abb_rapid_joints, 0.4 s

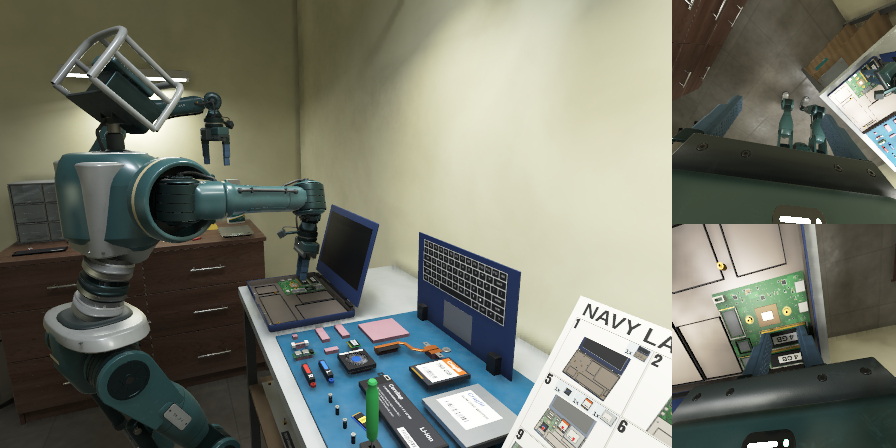R joints 86 20 -108 67 -75 74 -108, 528 -109 37, -15 9 -99, 49 87 1, 36. L joints 142 37 -124 80 -52 99 -146, 472 250 406, 0 0 -100, 0 -100 0, 110. Torso joints 406. Base. Camera -380 -999 490, 76 62 -21, 63 -78 -1
T_ROB_R: MoveAbsJ [86.5,20.3,-107.8,66.6,-75.3,73.6,-107.6], vmax, fine, tool0;
T_ROB_R: g_MoveTo 35.5;
T_ROB_L: MoveAbsJ [141.5,37.0,-123.6,80.3,-52.0,98.7,-145.8], vmax, fine, tool0;
T_ROB_L: g_MoveTo 110.0;
Set_torso [406.5];
Set_base [0.0,0.0,0.0];

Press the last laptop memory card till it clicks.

T_ROB_R: MoveAbsJ [87.3,20.0,-110.4,67.8,-74.0,71.5,-106.8], vmax, fine, tool0;
T_ROB_L: MoveAbsJ [141.6,36.8,-123.5,79.9,-51.9,99.1,-145.9], vmax, fine, tool0;
Set_torso [404.0];
